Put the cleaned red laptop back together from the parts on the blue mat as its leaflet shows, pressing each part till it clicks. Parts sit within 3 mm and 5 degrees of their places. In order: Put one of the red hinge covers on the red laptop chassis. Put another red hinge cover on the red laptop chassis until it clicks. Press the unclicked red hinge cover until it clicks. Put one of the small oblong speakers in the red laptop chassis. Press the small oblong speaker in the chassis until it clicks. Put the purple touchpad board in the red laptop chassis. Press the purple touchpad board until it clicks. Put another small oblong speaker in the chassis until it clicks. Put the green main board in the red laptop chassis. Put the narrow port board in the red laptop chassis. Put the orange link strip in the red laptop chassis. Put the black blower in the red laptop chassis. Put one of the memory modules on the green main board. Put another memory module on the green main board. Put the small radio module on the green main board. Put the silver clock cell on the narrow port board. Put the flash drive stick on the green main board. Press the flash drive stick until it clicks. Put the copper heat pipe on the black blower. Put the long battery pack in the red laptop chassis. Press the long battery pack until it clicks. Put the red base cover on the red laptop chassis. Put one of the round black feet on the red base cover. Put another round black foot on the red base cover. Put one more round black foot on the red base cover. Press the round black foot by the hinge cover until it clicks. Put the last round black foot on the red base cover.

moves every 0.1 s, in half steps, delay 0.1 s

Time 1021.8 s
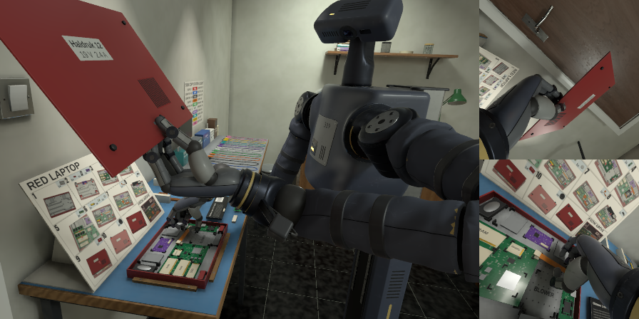C517 R462623454498600500403498522014t517526606i518568608m506543574r490540566l479539559e538607503 L473520346450414509586450505000t516459624i521447625m505449625r489452618l472447608e577530297

Rt500501500i500499500
hold
Rt500501500i499499500 Lt503462477i498521489
hold
Ri500499500
hold
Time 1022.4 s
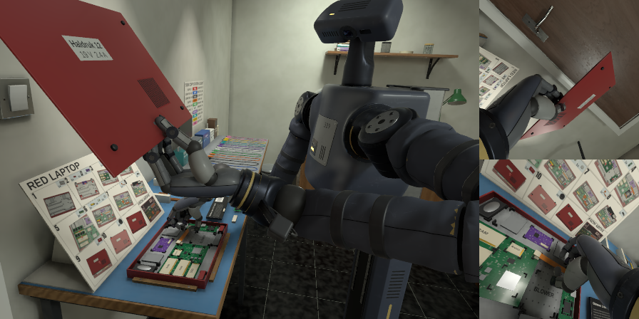C517 R462623454498600500403498522011t517528606i517566608m506543574r490540566l479539559e538607503 L473520346450414509586450505000t516459624i522447625m505449625r489452618l472447608e577530297

hold
R503508500502502501500
R504516498503504502500
R501518498
R501514498
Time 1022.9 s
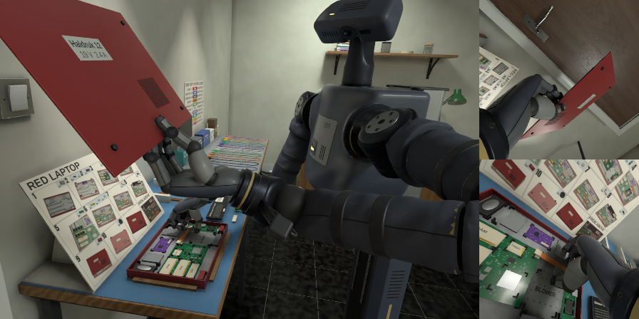C517 R463625454497600502403497524011t517528606i518566608m506543574r490540566l479539559e539608503 L473520346450414509586450505000t516459624i522447625m505449625r489452618l472447608e577530297

hold
Li497520489
hold
hold
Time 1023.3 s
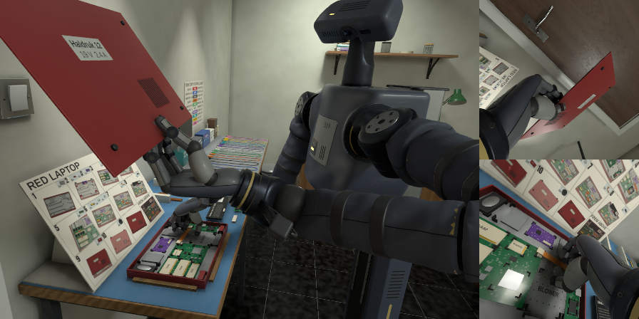C517 R463627454497600502403497524011t517528606i518566608m506543574r490540566l479539559e539608503 L473520346450414509586450505000t516459624i522447625m505449625r489452618l472447608e577530297

Rt500504500i500495500 Li497519490
hold
Rt500504500i500495500
Ri501495500 Li498522489
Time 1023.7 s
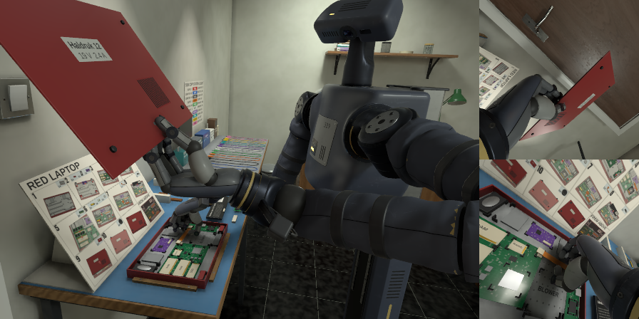C517 R463627454497600502403497524006t517531606i518562608m506543574r490540566l479539559e539608503 L473520346450414509586450505000t516459624i520446625m505449625r489452617l472447608e577530297

Rt501502500i501495500
Ri501495500
Rt500503500i500495500 Li497521489m500513492
Rt499503500i500495499
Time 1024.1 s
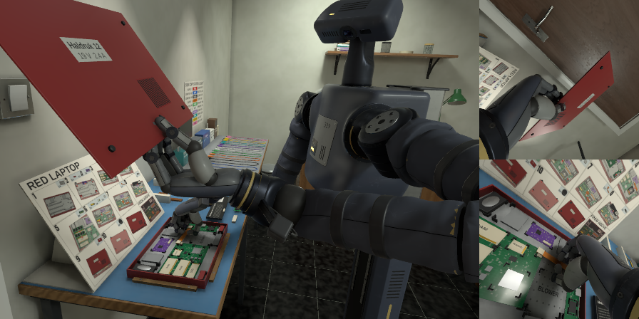C517 R463627454497600502403497524001t518534606i519556608m506543574r490540566l479539559e539608503 L473520346450414509586450505000t516459624i522447625m505449625r489452617l472447608e577530297

Rt499503500i500495499 Li497520490r500502499
Rt500503500 Li497519490m498512493
Rt500503500i500498500
Rt500504500 Li497521490
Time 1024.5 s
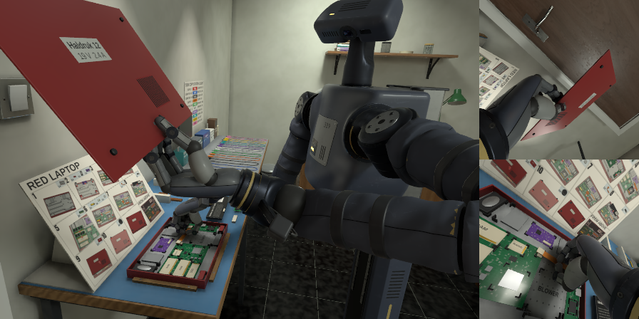C517 R463627454497600502403497524000t517537606i519552608m506543574r490540566l479539559e539608503 L473520346450414509586450505000t516459624i522447625m506449625r488452617l472447608e577530297

Rt500504500 Li498523488m503513492
Rt500505500
Rt501502498i501497498m500500499 Li497521489
Rt501502498m500500497r500500498l500500498 Li497520490m500512493
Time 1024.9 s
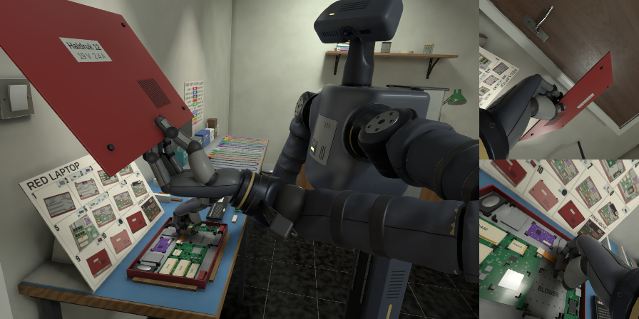C517 R463627454497600502403497524000t517541607i519552609m506543574r490540566l479539559e539608503 L473520346450414509586450505000t516459624i522447625m505449625r488452617l472447608e577530297

Rr500500497
Rt500501499i500499499r500500498
Rt500496500i499505500m500500501r500500501l501500500
Rt500490501i498512500m500500502r500500502l500500502
